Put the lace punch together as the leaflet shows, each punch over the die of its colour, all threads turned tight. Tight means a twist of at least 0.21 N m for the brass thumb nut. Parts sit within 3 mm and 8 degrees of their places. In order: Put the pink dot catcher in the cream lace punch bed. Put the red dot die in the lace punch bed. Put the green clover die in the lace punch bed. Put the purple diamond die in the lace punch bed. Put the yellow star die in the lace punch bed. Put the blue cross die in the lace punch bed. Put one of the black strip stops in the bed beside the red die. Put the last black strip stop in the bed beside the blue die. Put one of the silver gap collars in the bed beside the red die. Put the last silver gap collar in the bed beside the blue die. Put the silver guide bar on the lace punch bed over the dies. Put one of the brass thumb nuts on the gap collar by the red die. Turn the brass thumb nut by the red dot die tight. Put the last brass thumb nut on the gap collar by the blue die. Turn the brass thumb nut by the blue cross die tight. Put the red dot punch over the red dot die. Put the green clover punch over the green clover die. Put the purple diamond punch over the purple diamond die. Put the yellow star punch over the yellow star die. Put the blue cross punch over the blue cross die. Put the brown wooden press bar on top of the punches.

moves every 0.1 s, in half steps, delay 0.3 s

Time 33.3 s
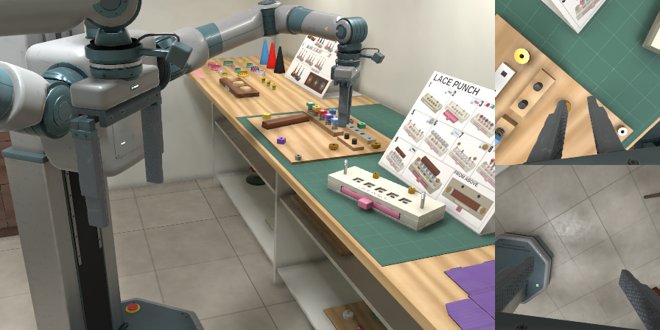C523 R461579409500600500465500406128e377519395 L572619613500600500458500409031e518551675

L500494632502546499500
L499496630502546499500
L500496632503546501500
L499496630502546499500
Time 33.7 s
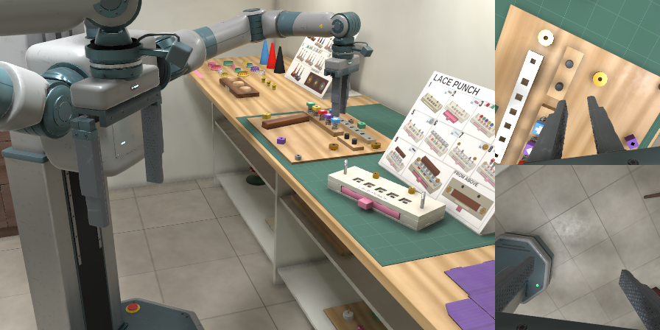C523 R461579409500600500465500406128e377519395 L572618636500600499434499425031e506558686

L500494632502546499500
L499494630502546499500
L500496632502548499500
L499502630503548501500
